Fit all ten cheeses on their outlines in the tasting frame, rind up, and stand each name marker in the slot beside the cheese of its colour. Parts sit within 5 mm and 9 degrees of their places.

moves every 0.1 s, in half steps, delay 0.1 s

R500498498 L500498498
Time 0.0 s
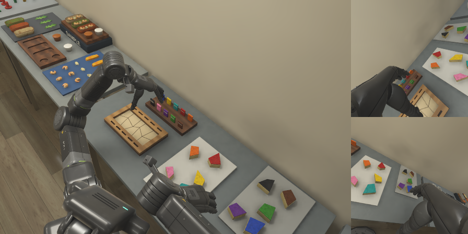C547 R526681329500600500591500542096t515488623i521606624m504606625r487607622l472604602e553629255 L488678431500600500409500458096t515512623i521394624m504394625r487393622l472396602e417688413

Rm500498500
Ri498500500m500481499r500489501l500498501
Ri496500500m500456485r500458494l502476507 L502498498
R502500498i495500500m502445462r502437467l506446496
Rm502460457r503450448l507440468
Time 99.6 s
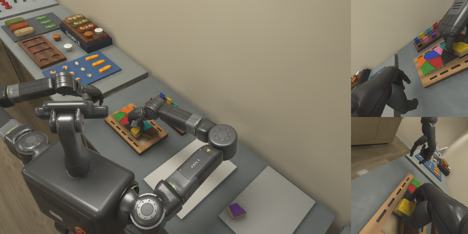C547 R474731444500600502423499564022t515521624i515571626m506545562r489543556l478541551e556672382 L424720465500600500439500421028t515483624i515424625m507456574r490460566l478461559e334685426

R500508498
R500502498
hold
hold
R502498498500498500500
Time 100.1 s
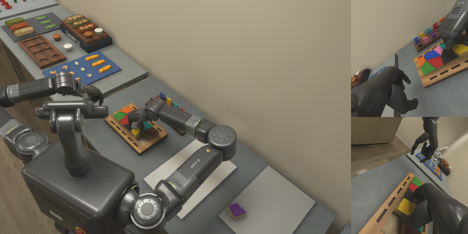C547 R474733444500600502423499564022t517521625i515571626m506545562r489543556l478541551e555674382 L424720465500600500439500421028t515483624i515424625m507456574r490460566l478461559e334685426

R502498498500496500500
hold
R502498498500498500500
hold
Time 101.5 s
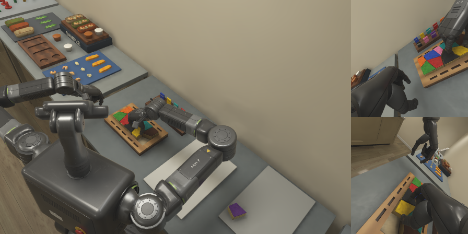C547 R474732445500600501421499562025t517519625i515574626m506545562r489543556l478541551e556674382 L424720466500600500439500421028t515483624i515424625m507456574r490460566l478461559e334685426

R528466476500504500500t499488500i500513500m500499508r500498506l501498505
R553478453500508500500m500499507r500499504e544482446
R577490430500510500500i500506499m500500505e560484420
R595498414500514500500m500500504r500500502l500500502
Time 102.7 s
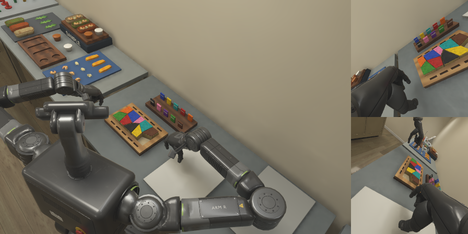C547 R519726405500600501438499578045t516506625i515588625m506543574r490541565l479539559e580676323 L424720465500600500439500421028t515483624i515424625m507456574r490460566l478461559e334685426

R608500406498514500500
R608500406498516500500
R610500407498516500500
R612498409498516500500e439538390
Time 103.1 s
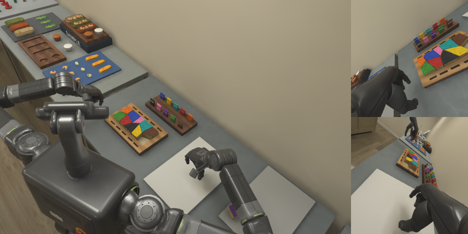C547 R540726387500600501446499584045t516506625i515588625m506543574r490541565l478539560e574684293 L424720465500600500439500421028t515483624i515424625m507456574r490460566l478461559e334685426

R610498408498514500500e440538409
R610498408498514500500e444538425
R608500410498514500500e450528440
R598500419498514500500e458522454
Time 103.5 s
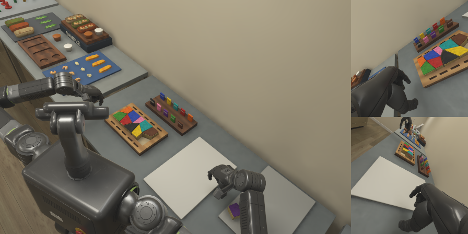C547 R560726369499600501455499589045t516506625i515588625m506543574r490541565l478539560e562692274 L424719465500600500439500421028t515483624i515424625m507456574r490460566l478461559e334685426

R580500433498512500500e470516469
R555506457498508498500
R531512478
R513510494
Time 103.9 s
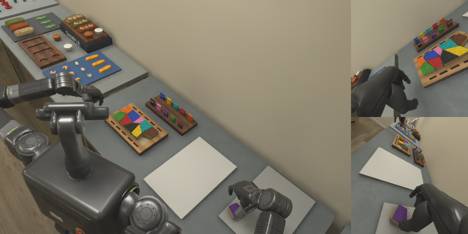C547 R576727355500600501463499593045t516506625i515588625m506543574r490541565l478539560e555696267 L424720465500600500439500421028t515483624i515424625m507456574r490460566l478461559e334685426

R504504499498500500500
hold
hold
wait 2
R499500504
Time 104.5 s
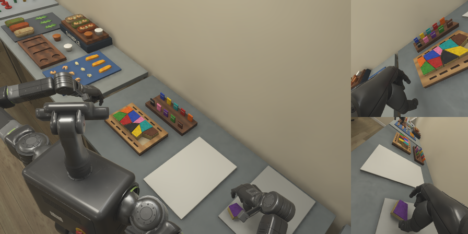C547 R578728354500600500463500593045t516506625i515588625m506543574r490541565l478539560e555696266 L424719465500600500439500421028t515483624i515424625m507456574r490460566l478461559e334685426

R499500506
R499500508
hold
hold
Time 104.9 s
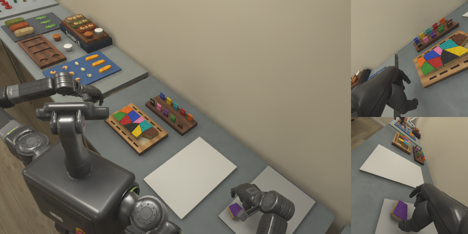C547 R578728354500600500463500593045t516506625i515588625m506543574r490541565l478539560e555695267 L424719465500600500439500421028t515483624i515424625m507456574r490460566l478461559e334685426

hold
R502514502t499501499i500495500
R501528504t499503499
R501536504500502500500
R499530504t500501500i500498500
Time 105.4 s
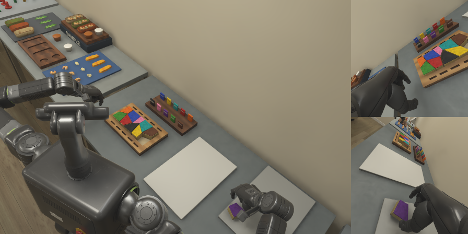C547 R578731355500600500463500593041t515507624i515584625m506543574r490541565l478539560e555695267 L424719465500600500439500421028t515483624i515424625m507456574r490460566l478461559e334685426

R500524502t500506500i500493500m500500499l501500499
R500518502t500503500i500499500m500501500l501500500
Rm500500501
R500504502i500503500m500500501
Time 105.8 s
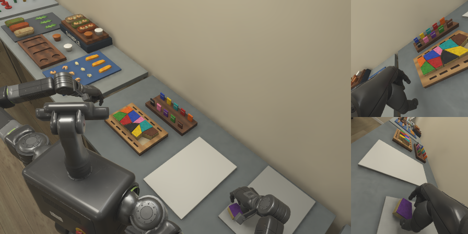C547 R578736355500600500464500593035t515512624i515579625m506544574r490541565l479539559e555695266 L424719465500600500439500421028t515483624i515424625m507456574r490460566l478461559e334685426

hold
hold
R500500500t500505500i500495500
hold
Rt500505500i500495500
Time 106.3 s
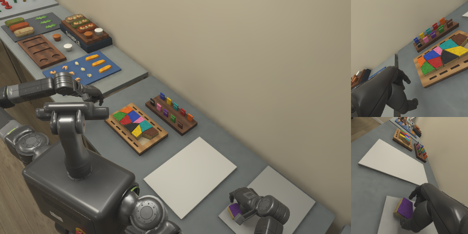C547 R578737355500600500464500593035t515513624i515581625m506544575r490541565l479539559e555695266 L424719465500600500439500421028t515483624i515424625m507456574r490460566l478461559e334685426

Rt500504500i500495500
Rt500504500
Rt500501500i500498500
Rt501506499i501495499m500500498r500500499l500500499
R500496502t501509499i501491499m500500497r500500497l500500497
R500484502t501509499m500500497l501500497
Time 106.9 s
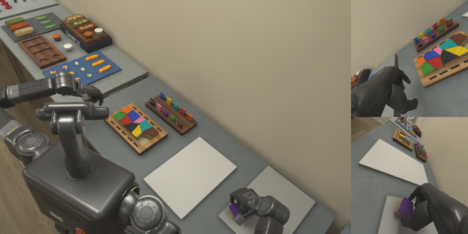C547 R578737355500600500464500593027t515517624i515575625m506544574r490541565l479539559e554695266 L424719465500600500439500421028t515483624i515424625m507456574r490460566l478461559e334685426

R499468504t501510499i501490499m500500497r500500497
R490448511500498500500m500500497r500500497l501501497e509502509
R475438523500496500500m500500497e516500516
R449452543500492500500m500500497r500500497l500500498e525494526
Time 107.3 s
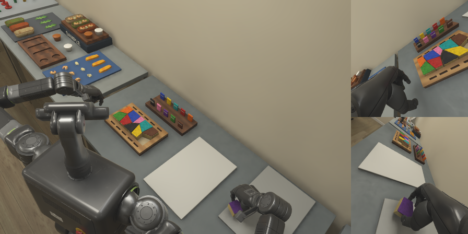C547 R577730356500600500463500593027t515518624i515575625m506544570r490541561l479539555e555695266 L424719465500600500439500421028t515483624i515424625m507456574r490460566l478461559e334685426

R424478566498490500500m500500497r500501497l500500498
R403494583498488500500
R394498592500486502500m500500497r500501498l500501498
R390500595500486502500
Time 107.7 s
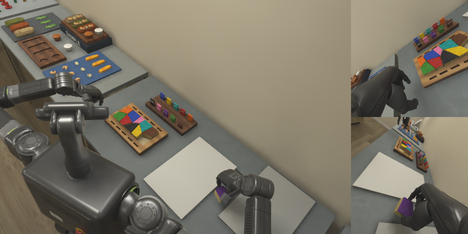C547 R562725368501600499457501590027t515518624i515575625m506544566r490541558l479540553e561692273 L424719465500600500439500421028t515483624i515424625m507456574r490460566l478461559e334685426

R390500595502486502500
R390500595502486500500m500501498r500501499l500501499
R390498595502486500500
R390498595502486500500e546454644
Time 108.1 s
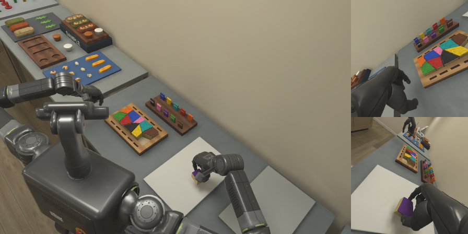C547 R540726387500600499448501586027t515518624i515575625m506544563r490542557l478541551e573685290 L424719465500600500439500421028t515483624i515424625m507456574r490460566l478461559e334685426

R390498595502486500500e535452654
R388498595502486500500e517450664
R390500593500486500500e502458668
R392496596502486500500e485460665
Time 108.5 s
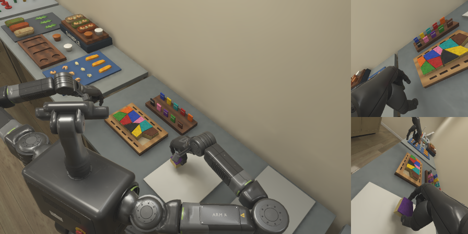C547 R519726405500600499440501580027t515518624i515575625m506545563r490542556l478541551e580677320 L424720465499600500439500421028t515483624i515424625m507456574r490460566l478461559e334685426

R390498595502486500500
R390498595502486500500
R392498594502486500500
R403498583502488500500e438492625
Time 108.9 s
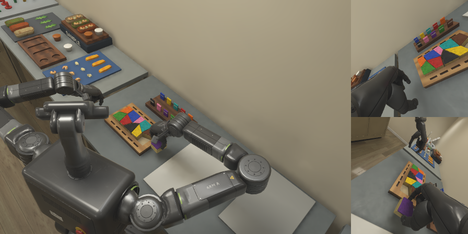C547 R497726423500600499433501574027t515518624i515575625m506545563r490542556l478541551e574670352 L424720465500600500439500421028t515483624i515424625m507456574r490460566l478461559e334685426

R417498571502490500500e442492599
R447502547502492500500e457498565
R472504526e475500535
R491506509
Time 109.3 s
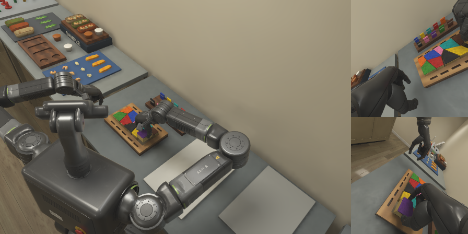C547 R483726435501600499428501569027t515518624i515575625m506545563r490542556l478541551e563669372 L424720466500600500439500421028t515483624i515424625m507456574r490460566l478461559e334685426

R500502502
R502500500
hold
hold
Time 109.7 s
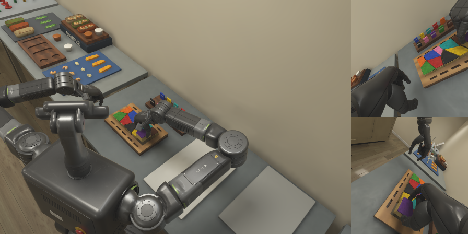C547 R482727436500600500428500569027t515518624i515575625m506545563r490542556l478541551e562669374 L424720465500600500438500421028t515483624i515424625m507456574r490460566l478461559e334685426

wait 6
R501498494
R503498492
hold
hold
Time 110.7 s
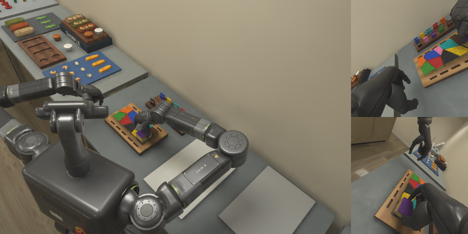C547 R482727436500600500428500569027t515518624i515575625m506545563r490542556l478541551e562670373 L424720465500600500439500421028t515483624i515424625m507456574r490460566l478461559e334685426

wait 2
Lt500502501i501497501m500500502
Lt500509502i502489502m499498516
Lt500519501i505479501m498485537
Lt500524499i506479499m499453546
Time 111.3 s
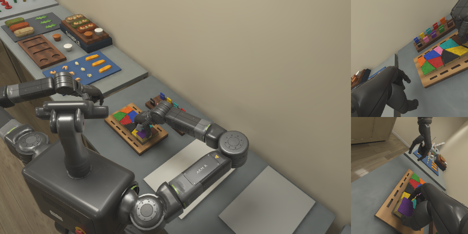C547 R482727436500600500428500569027t515518624i515575625m506545563r490542556l478541551e563670373 L424720465500600500439500421033t515486625i516419627m506457579r490460566l478461559e334685426

Lt500519497i507483497m501442532
Lm502459513
Lm501479501
Lm500492499
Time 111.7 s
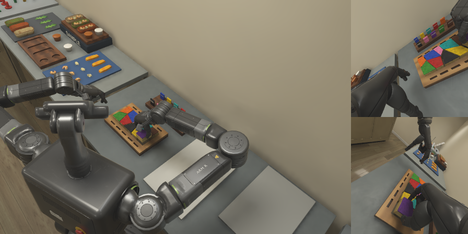C547 R482727436500600500428500569027t515518624i515575625m506545563r490542556l478541551e563670373 L424720465500600500439500421096t515510624i523396625m506402626r490460566l478461559e334685426

hold
hold
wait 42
Rt500510499i501489498r499501499
hold
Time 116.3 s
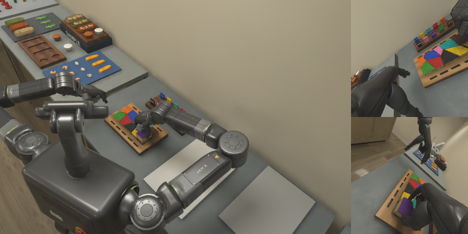C547 R482727436500600500428500569027t515518624i515575625m506545563r490542556l478541551e563670373 L424720465500600500439500421096t515512623i524396625m506394625r490460566l478461559e334685426

hold
hold
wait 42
Rt501511498i500490498
hold
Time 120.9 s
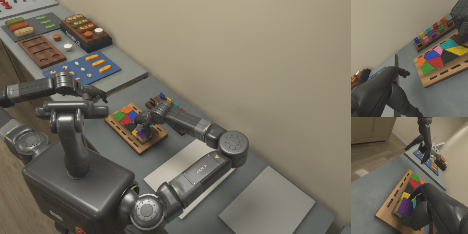C547 R482727436500600500428500569027t515518624i516574625m506545563r489543556l478541551e563670373 L424720465500600500439500421096t515512623i524396625m506394625r490460566l478461559e334685426

hold
hold
hold
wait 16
Rt500510499i502490499
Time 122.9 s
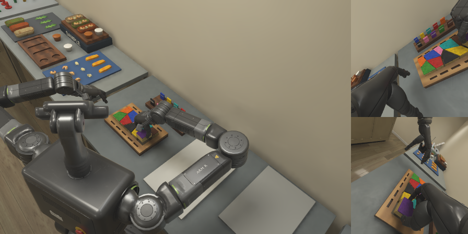C547 R482727436500600500428500569027t515518624i514575625m506545563r489543556l478541551e563670373 L424720465500600500439500421096t515512623i524396625m506394625r490460566l478461559e334685426

hold
hold
hold
hold
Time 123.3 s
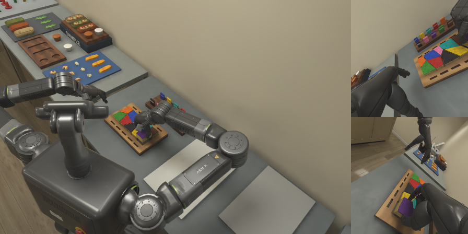C547 R482727436500600500428500569027t515518624i515575626m506545563r489543556l478541551e563670373 L424720465500600500439500421096t515512623i524396625m506394625r490460566l478461559e334685426

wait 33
Lt500498501i500501500m500501500
R502500498502500502500 Lt500490501i500506501m500506500
R502502498501500504500 L503500496t500484501i500511500m500512500
R502506498 L503502496t501487501m500512500
R500510498 Li500505498m500512500
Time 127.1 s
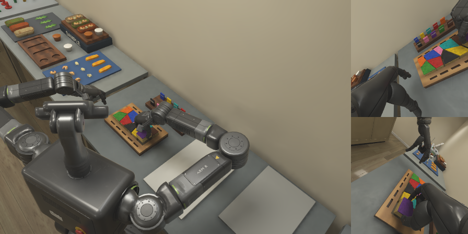C547 R482728436499600500428499569027t515518624i515575626m506545563r489543556l478541551e563670373 L424720465500600500439500421081t515501624i524407627m506403625r490460566l478461559e334685426

R500516500 L500502498i500506499m500512500
R500520502 L500502498t500499498i500511500m500512500
R500518502 L500502498t499493499i500513500m500512500
R500516500 L500502498t499491499i500512500m500512500
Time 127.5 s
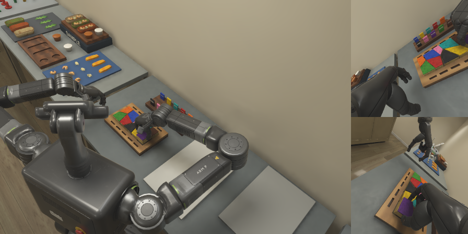C547 R482731436499600500428499569027t515518624i515575626m506545563r489543556l478541551e563672373 L424721465500600500439500421063t516495625i524416625m506418625r490460566l478461559e334685426

Lt500490500i500512500m500512500
Lt500489500i500510500m500505500
Lt500489500i500505500m500505500
Lt500490500i500503500
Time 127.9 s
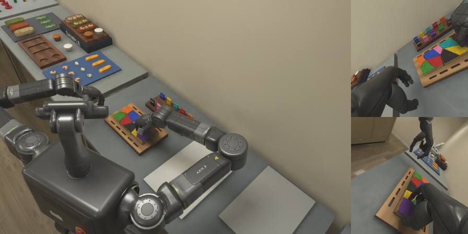C547 R482733437499600500428499569027t515518624i515575626m506545563r489543556l478541551e563674374 L424721465500600500439500421037t515482624i524431625m506430625r490460566l478461559e334685426

Rt502511498 Lt500498499i500503499m500504499
Lt500499500i500501500m500501500
Rt501505499i500495499 L506498499t500499500m500501500
Rt499500500i500499500 L512498502t500494499i500501500m500502499r500500499l501500499
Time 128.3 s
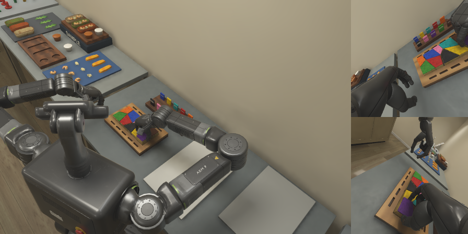C547 R482733437499600500428499569027t515518624i515575626m506545563r489543556l478541551e563674374 L424721465500600500439500421029t515476624i524433625m506433625r490460566l478461559e334685426

Rt499499500i500501500 L533502511500502500500t500500501i500499500m501500500r500500501l501500500
Rt499498500i500502500 L561504523t500497500i500502500m500501500r500500499
R502490498t500498500i500502500 L592506535500504500500t500500501i500499501m500498501r500500501e576504579
R502476498t500497500i500503500m500500501r500499501l500500501 L617506543500506500500m500499500
